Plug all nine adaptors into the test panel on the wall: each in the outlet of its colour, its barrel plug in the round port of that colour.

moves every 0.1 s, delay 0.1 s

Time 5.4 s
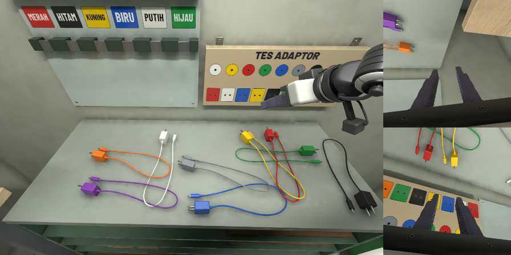C543 R559573355482571568403500475039e632537267 L381573303478571567405500468040e368537189 E484543

hold
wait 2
R498498505499498499500
R494499510497495499500
R491511513495492498500
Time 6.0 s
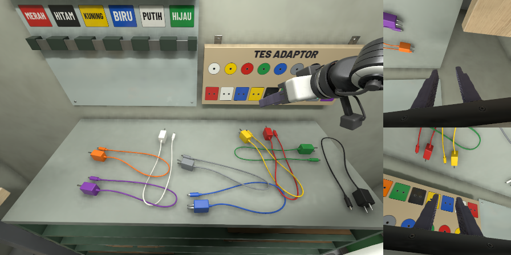C543 R557573357481572567404500472039e632537269 L381573302477571567405500468040e368537189 E484543

R491527513494490498500
R493545511495491498500
R495556508497494499500
R496554505498496499500
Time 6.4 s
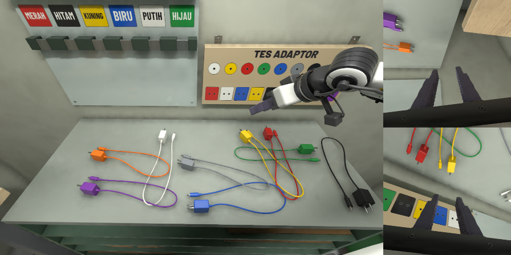C543 R554587362475578558409500460039e629539275 L381573302477571567405500468040e368536189 E484543

R498544503498497499500
R499531501
R500520500
R500509500
